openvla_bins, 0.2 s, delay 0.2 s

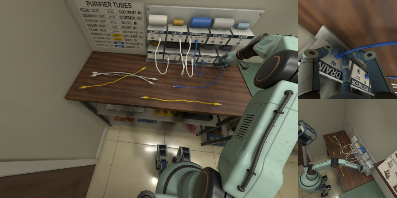R 522 -249 734, -5 3 100, -97 23 -6, 11, tips 0 -29 139, 6 0 137, -5 -2 136. Base. Head 6 60. Camera 566, 0 -50 -87

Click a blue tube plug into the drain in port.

128 128 128 128 128 128 0 128 128 125 130 129 130 131 132 129 128 128 128 128 128
